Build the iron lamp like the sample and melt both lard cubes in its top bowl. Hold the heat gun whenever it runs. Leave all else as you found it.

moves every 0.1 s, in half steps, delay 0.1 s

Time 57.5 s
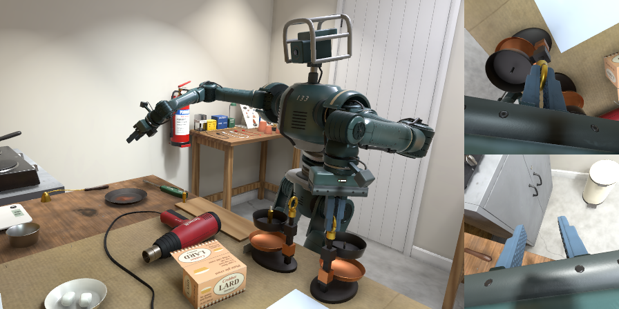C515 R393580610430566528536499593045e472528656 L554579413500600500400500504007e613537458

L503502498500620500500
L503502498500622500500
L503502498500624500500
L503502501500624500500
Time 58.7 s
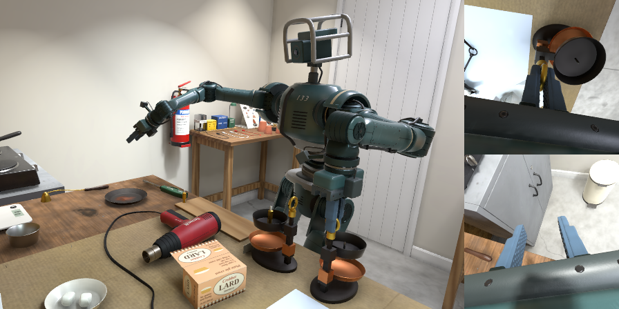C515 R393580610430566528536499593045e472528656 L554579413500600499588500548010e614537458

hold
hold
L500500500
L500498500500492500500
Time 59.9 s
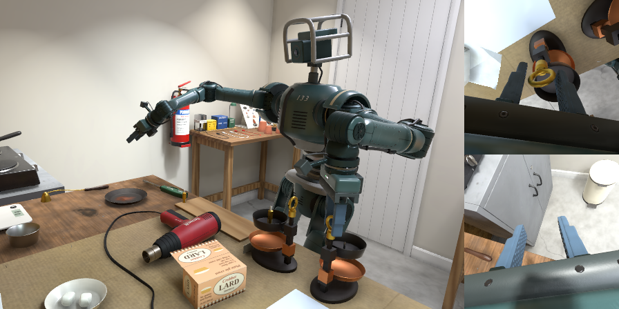C515 R393580610430566528536499593045e472528656 L554579413500600500476500597040e613538458

L500500500500380500500
L500500500500378500500
L500500500499380498500
L500500500499388498460
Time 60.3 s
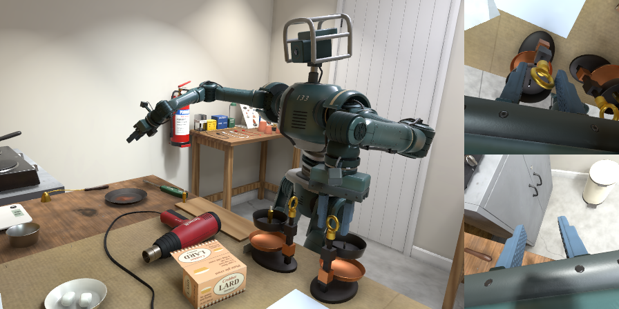C515 R393580610430566528536499593045e472528656 L555579413500600500409500542040e613537458

L500500500500430500500
L500500500500482500500
L500500500500544500500
L503500501500594500500
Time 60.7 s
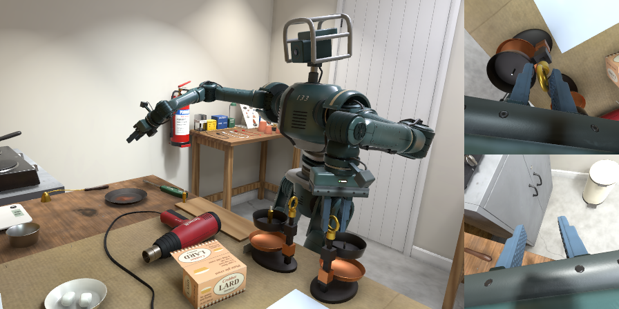C515 R393580610430566528536499593045e472528656 L554579413500600500400500507016e613538458

L504502500502618499500
L504502500502622499500
L503502501500622500500
L503502501500622500500e503494498
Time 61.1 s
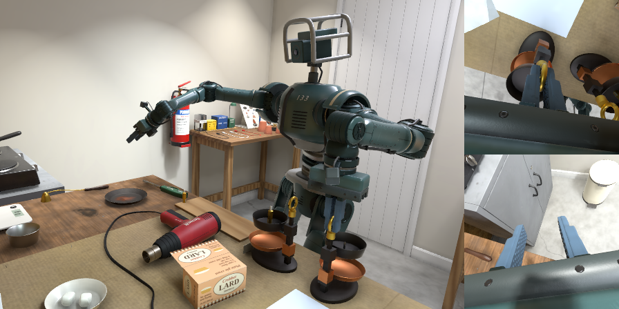C515 R393580610430566528536499593045e472528656 L554579413500600500439500579007e613538458

L503502501502622499500
L503502501502622499500
L503502501502622499500
L503502501502622499500
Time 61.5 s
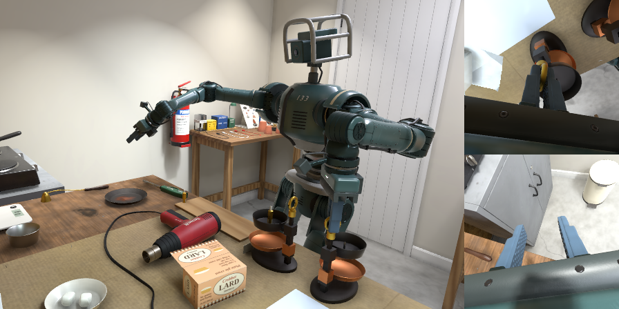C515 R393580610430566528536499593045e472528656 L554579413500600500524500597007e613537458

L504502502502622499500
L504502502502612499533
L504502502502572499500
hold
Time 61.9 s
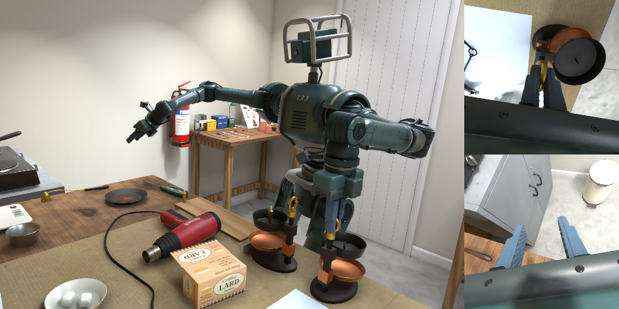C515 R393580610430566528536499593045e472528656 L555579413500600500588500548016e614537458

L497502499500504500500
hold
hold
L500498500500492500500
